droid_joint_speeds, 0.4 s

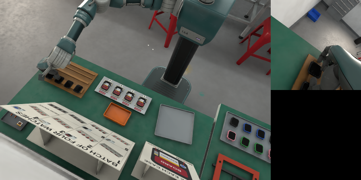R joints 100 47 -121 59 -109 79 -78, 641 -480 4, 0 0 -100, 9 -100 0, 26, tips 16 18 107, 16 75 108, 6 43 74, -9 40 66, -21 39 59. Torso joints 552. Base. Camera 892 92 827, -45 -19 -87, -53 85 9

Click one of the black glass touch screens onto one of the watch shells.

[-0.01, 0.00, 0.00, -0.01, 0.00, -0.01, 0.00, 0.80, 0.003, 0.013, 0.000, 0.002, -0.008, -0.001, 0.000, 0.000, 0.000, 0.000, 0.000, 0.000, 0.000, 0.000, 0.000, 0.000, 0.000, 0.000, 0.000]
